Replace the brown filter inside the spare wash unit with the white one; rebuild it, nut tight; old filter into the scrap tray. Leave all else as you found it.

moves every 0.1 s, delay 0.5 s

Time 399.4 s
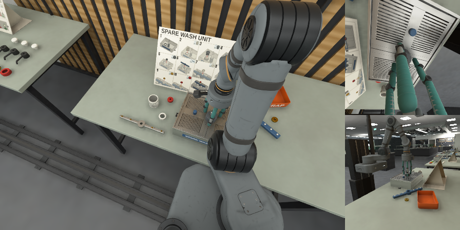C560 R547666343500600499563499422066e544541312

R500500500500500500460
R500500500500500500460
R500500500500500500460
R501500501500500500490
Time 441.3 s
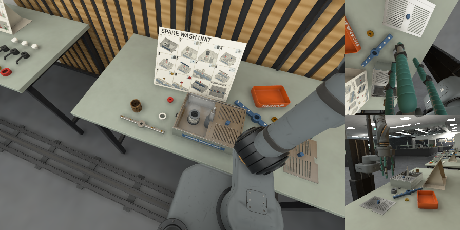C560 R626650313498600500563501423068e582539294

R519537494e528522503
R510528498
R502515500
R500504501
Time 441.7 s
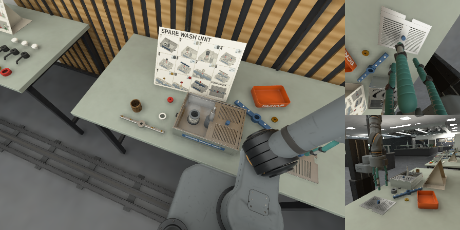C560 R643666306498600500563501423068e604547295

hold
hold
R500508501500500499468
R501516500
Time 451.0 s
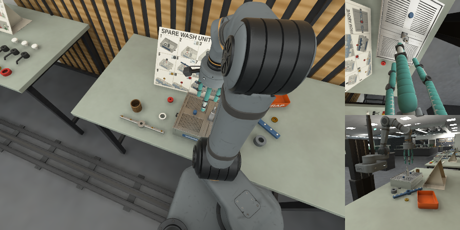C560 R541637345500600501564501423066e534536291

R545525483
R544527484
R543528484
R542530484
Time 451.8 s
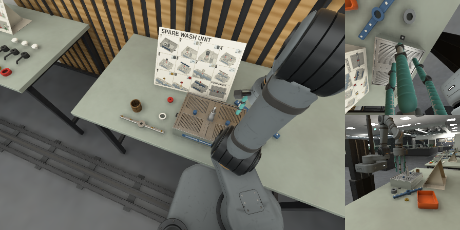C560 R582652330499600500564500423066e558538298

R517523494
R507512498
hold
R500500500
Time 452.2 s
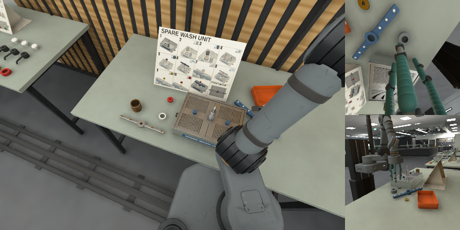C560 R601668323499600500563501423066e576544305

hold
R500502500
R500509500
R499517500
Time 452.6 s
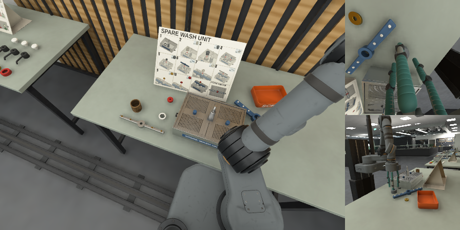C560 R605675321499600500563500423066e583548308

R500520500
R500518500
R500511500
hold
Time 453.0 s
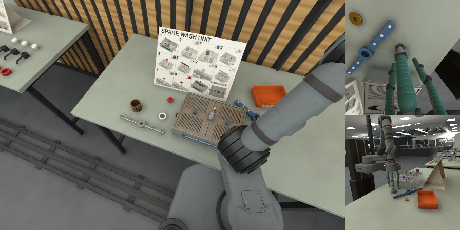C560 R605676321500600500563500423066e584549308

hold
hold
R500500500500500500460
R500500500500500500460
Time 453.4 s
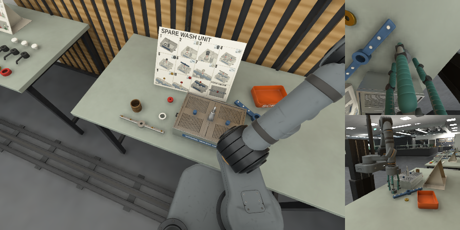C560 R605684321500600500563500423066e589554311

R500500500500500500460
R500500500500500500460
R500500500500500500460
R500500500500500500460
R500500500500500500490
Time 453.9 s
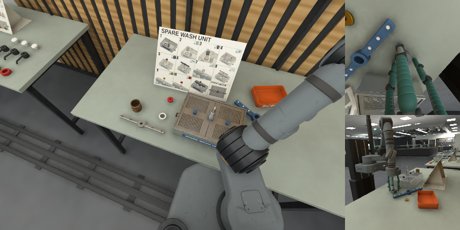C560 R605684321500600500563500423063e589554311

R500500500500500500490
R499497500500500500490
R497486501
R493473502
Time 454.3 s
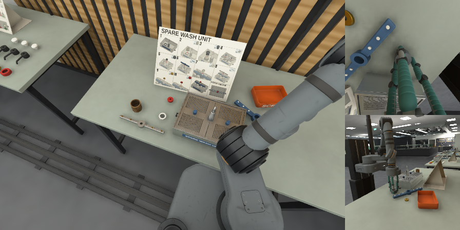C560 R605684321500600500563500423046e589554311

R484463506
R475460509
R469460511
R467461512
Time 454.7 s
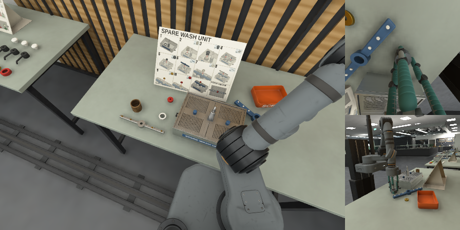C560 R604681321500600500563500423046e587552310

R465463513
R464464514
R463466514
R462466515
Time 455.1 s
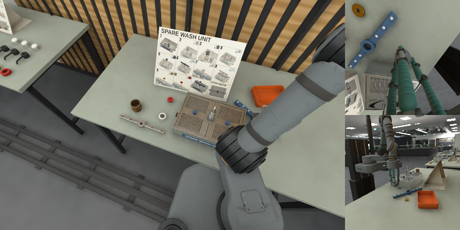C560 R595664325501600500563500423046e569541304

R460469515
R459471516
R458473516
R457477516
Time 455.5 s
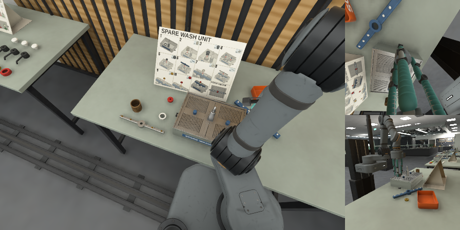C560 R582650329501600500563500423046e550537295

R458487516
R462500515
R475519510
R488532505
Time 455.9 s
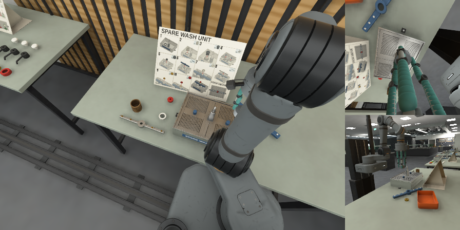C560 R563635337501600500563499423046e539536289

R496532502
R499525501
R500514500
hold
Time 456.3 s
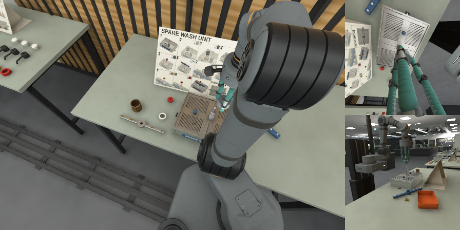C560 R549634342501600499564499423046e535536291

hold
hold
R500505499
R500509499
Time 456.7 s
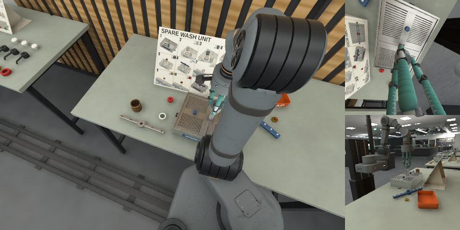C560 R547646343500600500563500423046e535538297

R500508500
R500505500
R500504500
R500504500
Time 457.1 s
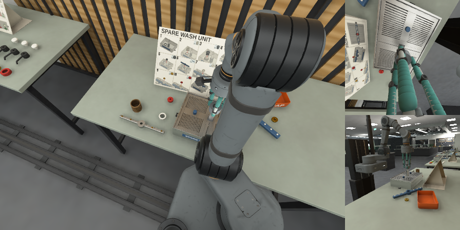C560 R547647343500600500563500423046e535538297

hold
hold
hold
R500512500
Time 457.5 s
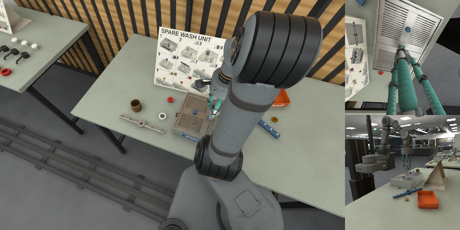C560 R547650343500600500563500423046e536538299

R500525500
R500531501
R500528501
R500521500
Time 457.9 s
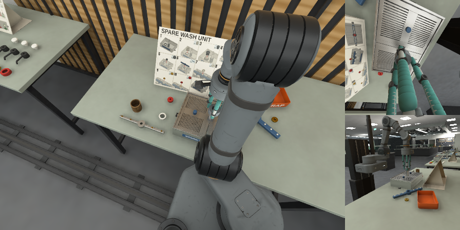C560 R546651343500600500563500423046e536538299

R500513500
R500506500
hold
hold
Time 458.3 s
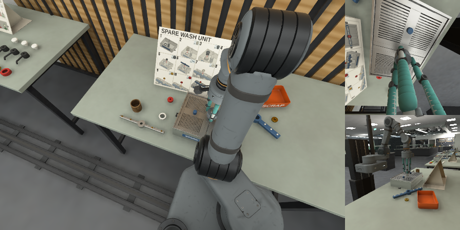C560 R546661343500600499563499423046e538542308

R500502500500500500520
hold
hold
R500499500
